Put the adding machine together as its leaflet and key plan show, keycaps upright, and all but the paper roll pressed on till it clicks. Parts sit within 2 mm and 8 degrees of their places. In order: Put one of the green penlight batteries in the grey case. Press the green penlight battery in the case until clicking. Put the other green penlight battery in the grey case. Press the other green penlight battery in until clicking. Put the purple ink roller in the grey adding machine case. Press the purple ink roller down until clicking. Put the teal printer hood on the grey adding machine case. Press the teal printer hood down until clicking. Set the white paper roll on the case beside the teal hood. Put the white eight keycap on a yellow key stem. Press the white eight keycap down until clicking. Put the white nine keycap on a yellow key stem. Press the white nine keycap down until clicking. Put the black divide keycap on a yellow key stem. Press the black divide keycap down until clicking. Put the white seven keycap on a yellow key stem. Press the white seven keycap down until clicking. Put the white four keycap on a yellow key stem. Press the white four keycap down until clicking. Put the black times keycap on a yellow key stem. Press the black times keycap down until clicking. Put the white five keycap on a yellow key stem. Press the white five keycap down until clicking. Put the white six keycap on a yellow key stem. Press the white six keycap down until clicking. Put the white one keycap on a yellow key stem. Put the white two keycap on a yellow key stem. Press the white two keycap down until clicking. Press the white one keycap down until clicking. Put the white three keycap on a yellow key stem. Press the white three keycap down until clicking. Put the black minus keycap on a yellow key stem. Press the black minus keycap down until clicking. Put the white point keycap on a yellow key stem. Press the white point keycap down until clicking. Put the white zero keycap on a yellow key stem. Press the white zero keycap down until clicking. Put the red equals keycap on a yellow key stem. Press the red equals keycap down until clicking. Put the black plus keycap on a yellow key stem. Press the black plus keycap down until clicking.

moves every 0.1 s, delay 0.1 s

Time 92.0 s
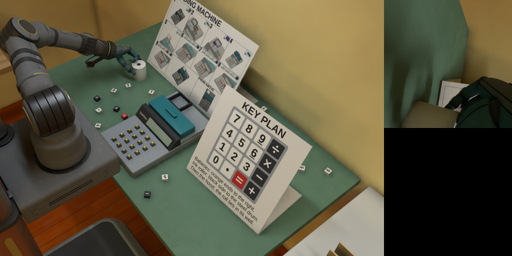C549 R452765561566571473538500592029t513509605i513566605m505536561e385682492

R501498500t501522496i502478495m500500497
R499492500500500501500i502479495m500500497
R496483500501502504500
R484468499505508515500m500500497
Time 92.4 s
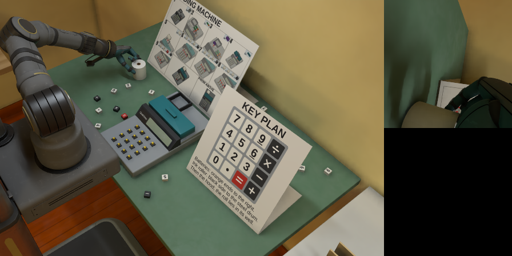C549 R452763561565571473538500592028t513510605i512565605m505536557e386682492

R472455499510514527500
R463453498515518538500
R459459496519519543500m500500498
R458469494523519545500
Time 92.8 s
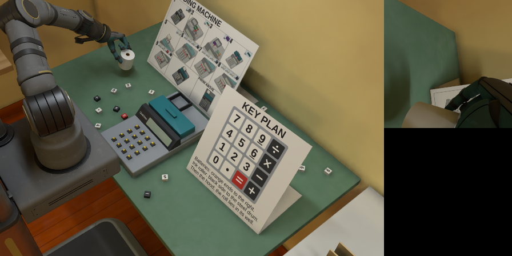C549 R441750560533591476553503585028t513510604i512565605m505536555e392663488

R458478493525519544500
R461487492526518542500
R465494491526516537500m500501499
R474498492521513528500
